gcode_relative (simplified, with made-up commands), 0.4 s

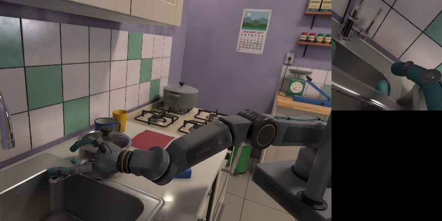R 141 899 115, 57 81 -12, 82 -56 7, 64, tips 0 -83 146, 14 8 147, -22 4 148. Camera -483 875 456, 89 -34 -30, -33 -94 10

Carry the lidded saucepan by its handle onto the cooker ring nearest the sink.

G91 G1 X0.1 Y-0.1 Z19.5 A-0.7 B-1.0 C0.0 S47.6
